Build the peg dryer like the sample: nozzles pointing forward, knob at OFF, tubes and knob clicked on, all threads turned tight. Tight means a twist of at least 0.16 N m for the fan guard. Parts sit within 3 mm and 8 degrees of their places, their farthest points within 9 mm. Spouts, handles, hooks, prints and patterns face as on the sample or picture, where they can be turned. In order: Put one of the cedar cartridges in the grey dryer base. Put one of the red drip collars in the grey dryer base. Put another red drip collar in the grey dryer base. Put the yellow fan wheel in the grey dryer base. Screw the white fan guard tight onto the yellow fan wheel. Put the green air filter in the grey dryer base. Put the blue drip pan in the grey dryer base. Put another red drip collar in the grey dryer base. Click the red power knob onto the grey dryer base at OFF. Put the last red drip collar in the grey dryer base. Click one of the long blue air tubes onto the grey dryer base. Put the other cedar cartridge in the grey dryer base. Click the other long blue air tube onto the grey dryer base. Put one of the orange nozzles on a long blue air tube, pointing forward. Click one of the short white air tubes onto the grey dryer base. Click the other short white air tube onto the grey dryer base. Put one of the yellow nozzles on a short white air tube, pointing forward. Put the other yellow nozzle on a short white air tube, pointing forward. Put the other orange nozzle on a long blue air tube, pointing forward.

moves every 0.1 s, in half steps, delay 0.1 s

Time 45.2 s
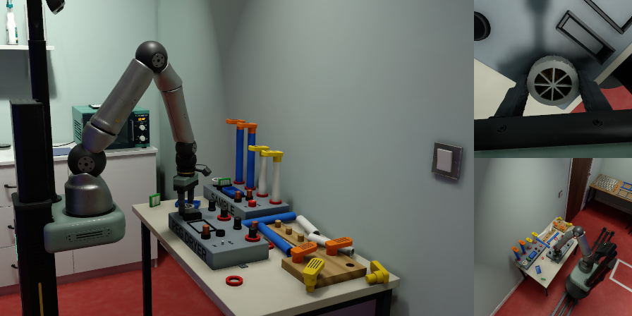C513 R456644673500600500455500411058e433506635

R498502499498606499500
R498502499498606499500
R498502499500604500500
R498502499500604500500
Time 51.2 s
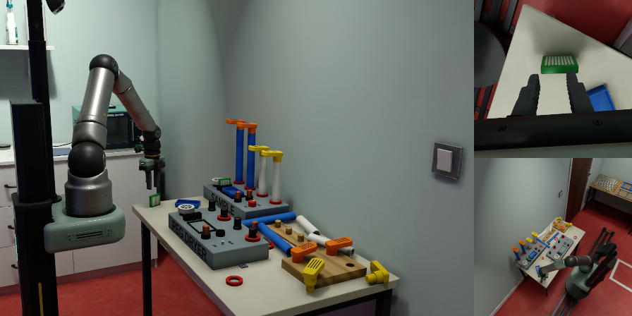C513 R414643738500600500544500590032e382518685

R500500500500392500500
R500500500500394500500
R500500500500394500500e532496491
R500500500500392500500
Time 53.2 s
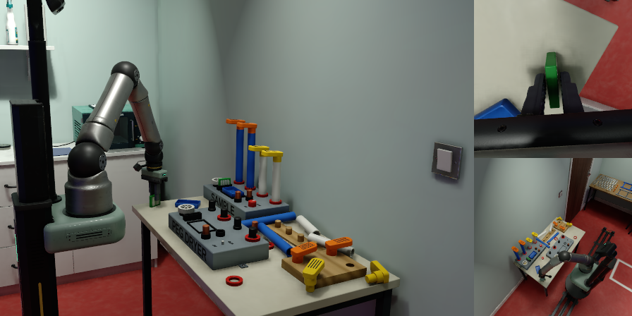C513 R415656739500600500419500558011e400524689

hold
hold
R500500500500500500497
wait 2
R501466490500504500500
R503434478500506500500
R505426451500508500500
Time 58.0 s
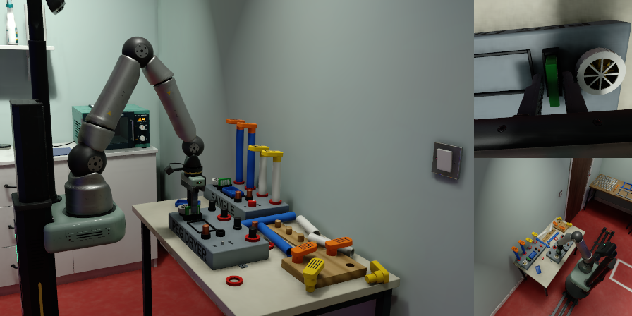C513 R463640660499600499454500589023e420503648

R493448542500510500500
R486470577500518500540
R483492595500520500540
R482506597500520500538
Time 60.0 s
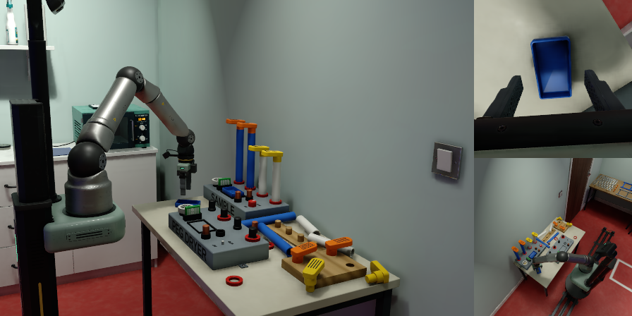C513 R448648741500600500515500599076e403529692

R509536499
R518568497
R515566498
R504542499
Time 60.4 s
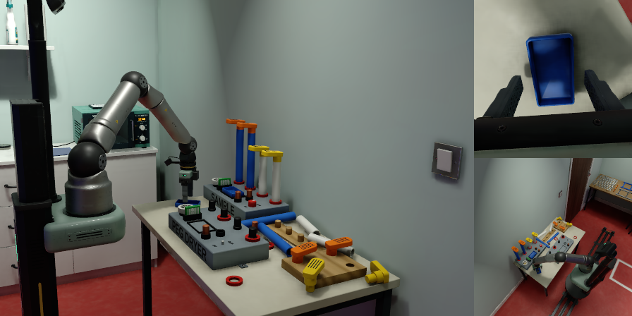C513 R451659741500600500515500599076e407535696

R501520498
R502508501
hold
R498500499500500500477
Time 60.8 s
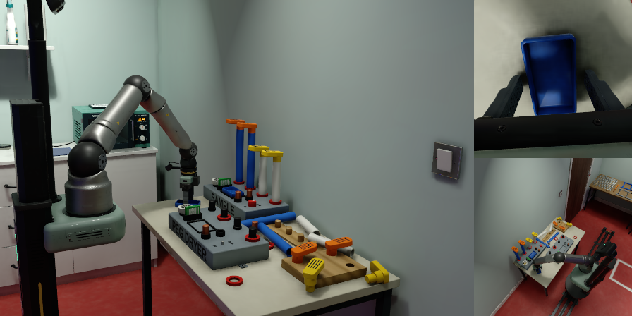C513 R451662741500600500515500599076e408537696

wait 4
R500500500500500500496
hold
hold
R500462500500504500500
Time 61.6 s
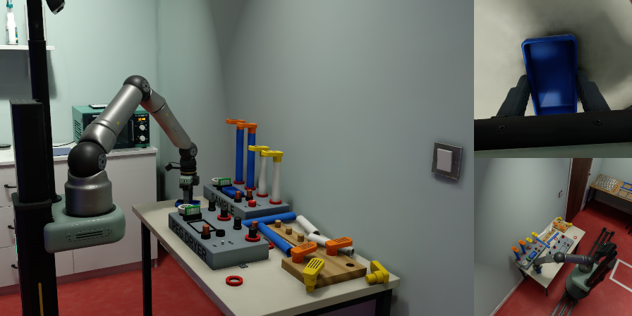C513 R450661741500600500515500599055e408536696

R501424498500508500500
R502402494500514500500
R504398489500520500500
R506398473500522500500
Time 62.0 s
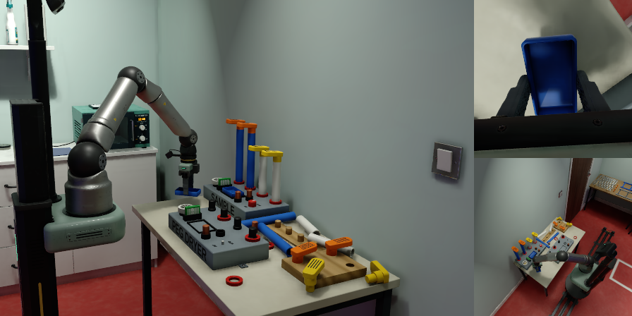C513 R451645740500600500523500597055e404528692

R511406453500522500500
R515426431500522500500
R519444414499522502500
R522466402499522502500
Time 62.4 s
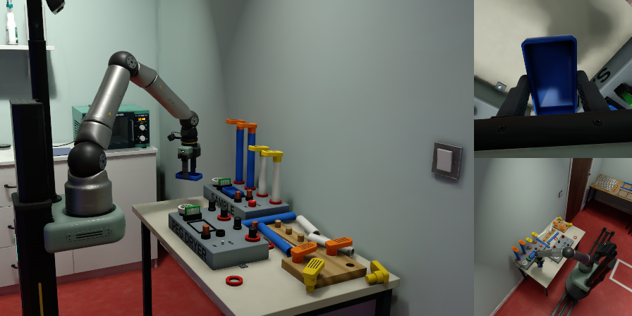C513 R453626728500600501539499592055e400515680

R524484396498522499500e498466453
R525496395498520499500e501472458
R524500396500520500500e507476458
R525500395500522500500
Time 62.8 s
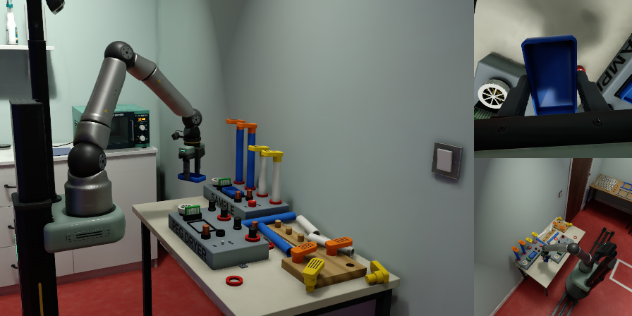C513 R459623705500600501553499585055e400507669

R523500392500522500500
R523500392498522499500
R525500395497522501500
R525500395499520502500
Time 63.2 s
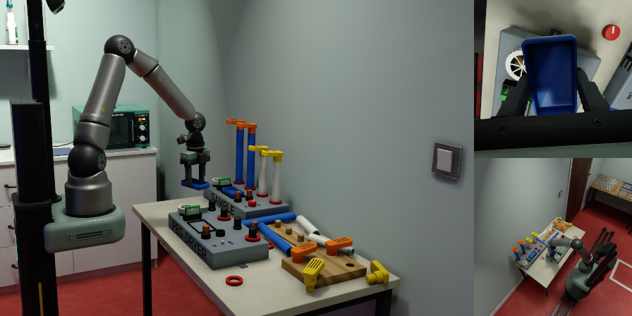C513 R464623682500600501567499574055e403502659

R525502395500520500500
R523508394500522500500
R522518396498522499500
R524534405498522499500
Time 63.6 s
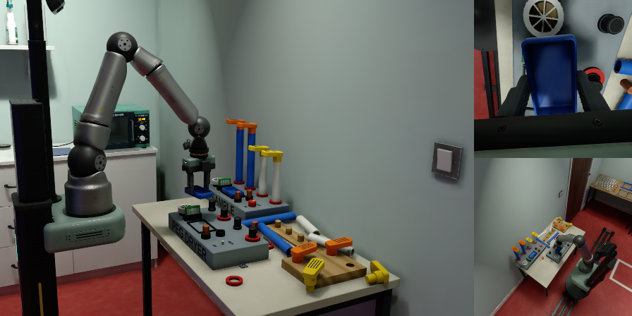C513 R469625658500600501578500562055e407500651

R521552414500522500500
R515572440500520500500
R507576464498518499500
R502548486498510499500
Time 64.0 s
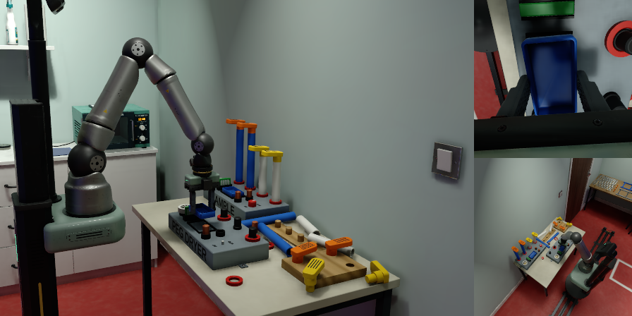C513 R473639642500600500588500548055e423506652

R501516496
hold
hold
hold
R498510499
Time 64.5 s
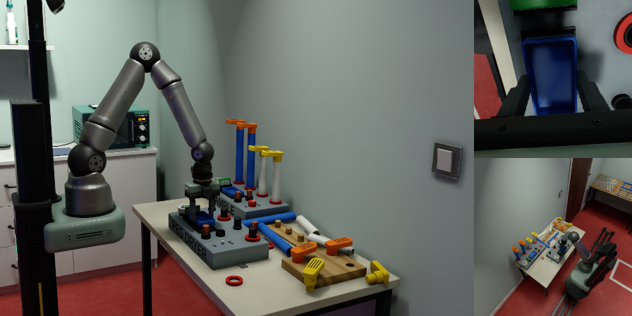C513 R473642641500600500588500547055e425507652

R498522499
R498522499
R498518499
hold
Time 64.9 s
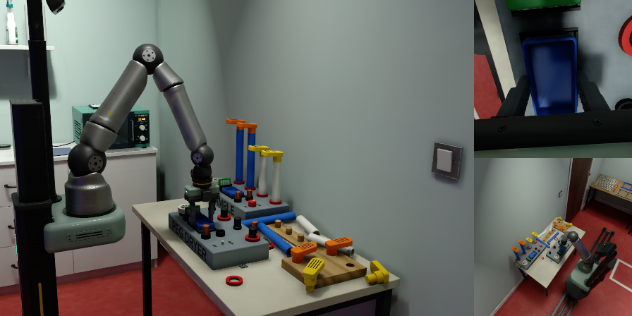C513 R473645641500600500588500547055e428509653

hold
hold
hold
R500500500500502500512
hold
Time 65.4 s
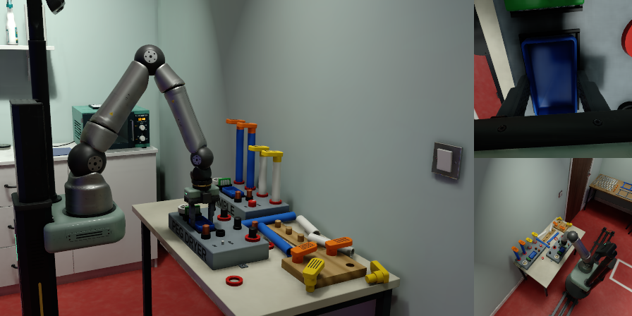C513 R473646641500600500588500547055e429509653

R500500500500500500500
hold
R502496501500498500500
R503470499500492500500
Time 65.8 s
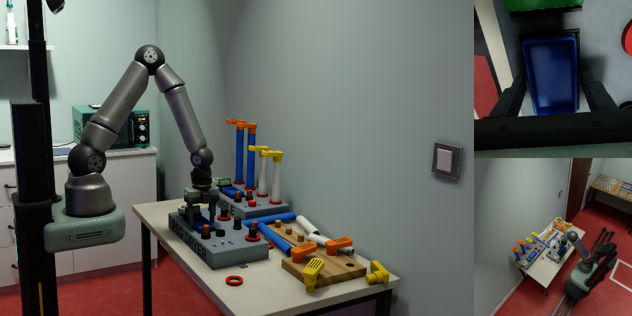C513 R473646641500600500588500547067e429509653

R507444498500486500500
R521436498500476500500e461476490
R539446497500468500503
R552460495500464500500
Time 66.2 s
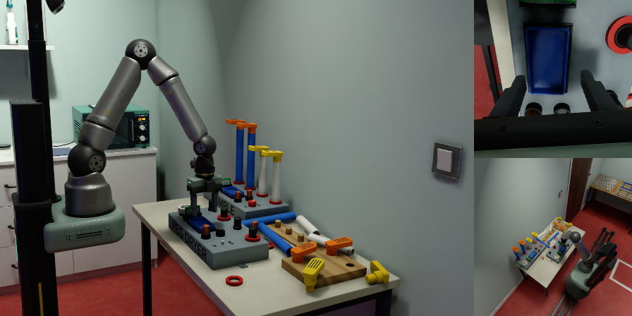C513 R476635641500600500581500559067e422505651

R561470494500464500500
R569482494500464500500
R571488495500464500500
R571494495500464500500
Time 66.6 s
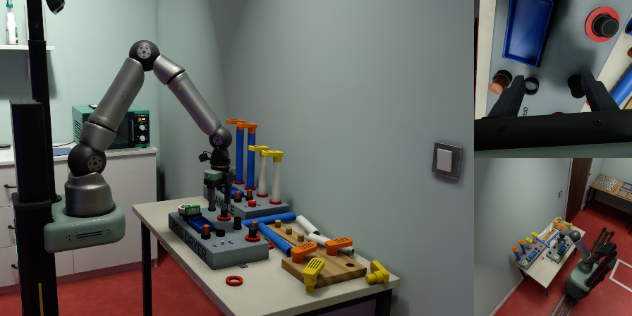C513 R490629640500600501562500579070e425506649

R569498494500464500500
R569502492501464498500
R571506493501464498500
R571512495500464500500
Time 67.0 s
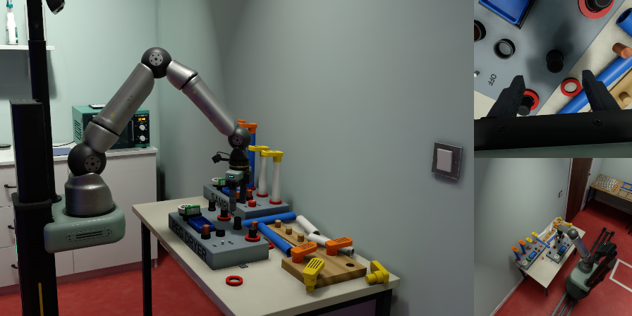C513 R507629638500600501534500594070e438513647

R566518496500464500500
R563528495501464498500
R558538495501466498500
R547548496501466498500
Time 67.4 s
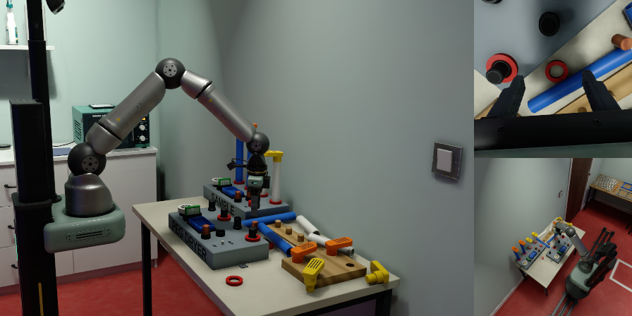C513 R520634637500600501511500599070e447519645

R537556497501464498500
R523564499500464500500
R515564500500466500500
R506540500501480498500
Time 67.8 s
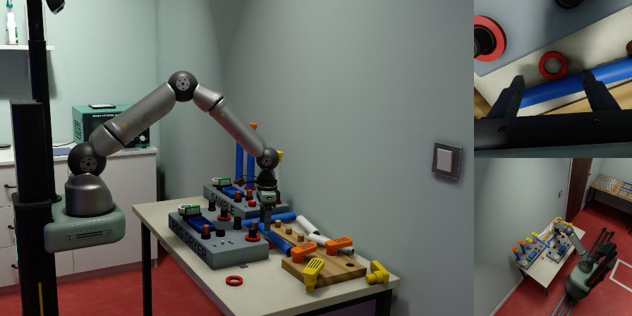C513 R527647637499600501484499599070e457529643

hold
hold
hold
R506534500498500499500
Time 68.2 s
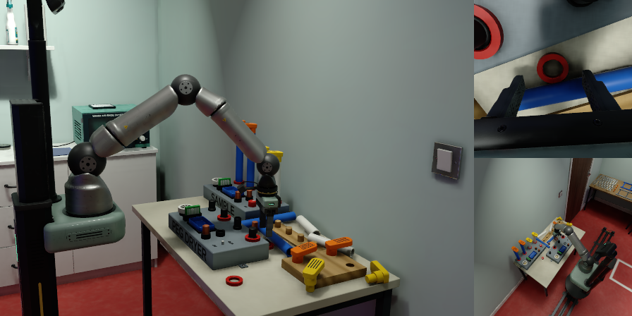C513 R527650637500600501478499598070e459532642

R510566501
R508566502e526546510
R502542501
R499520502
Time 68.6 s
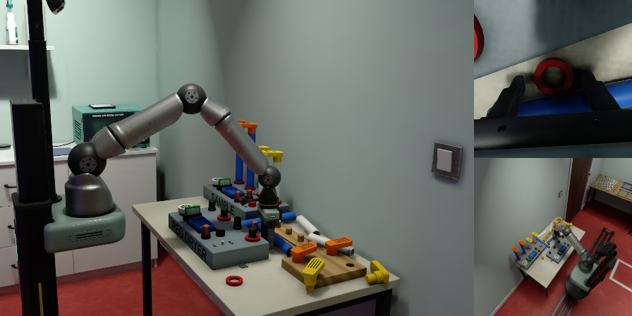C513 R529661637500600500478500598070e463539643

hold
hold
R500500500500500500476
hold
hold
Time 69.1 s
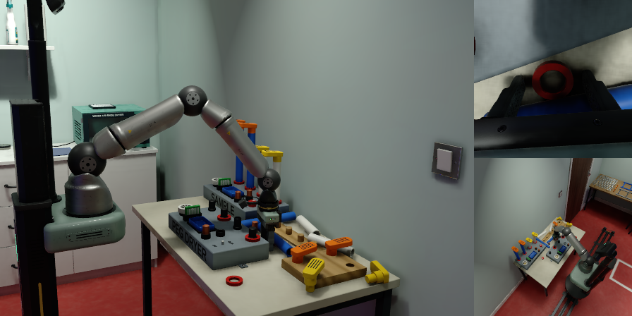C513 R529663637500600500478500598065e464541644

hold
hold
R500500500500500500497
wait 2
R498496499
R496488499
R494466506
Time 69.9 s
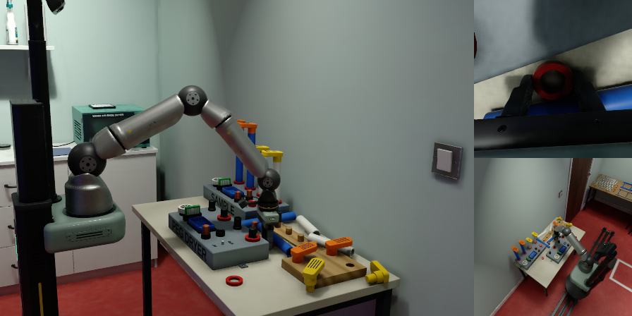C513 R528662637500600500478500598049e464541643

R491444520
R488438551
R484444579
R477456593
